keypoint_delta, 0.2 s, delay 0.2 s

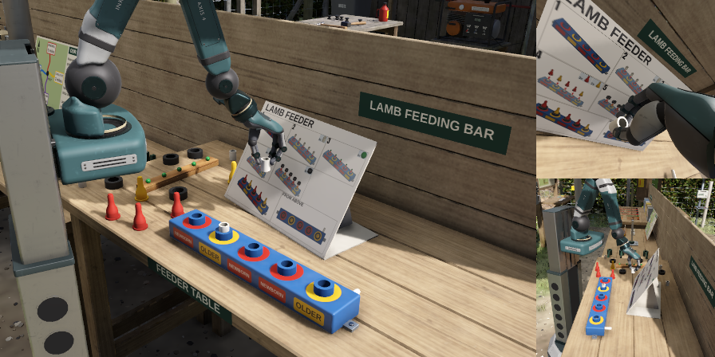R 1 516 1264, -1 100 0, 96 1 29, 16, tips 14 29 124, 24 59 126, 6 60 125. Base. Camera 698, 0 41 91, 100 -1 0

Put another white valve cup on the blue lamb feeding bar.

R530509401515500508488500489t501513497i498493497m500495498 B500500500
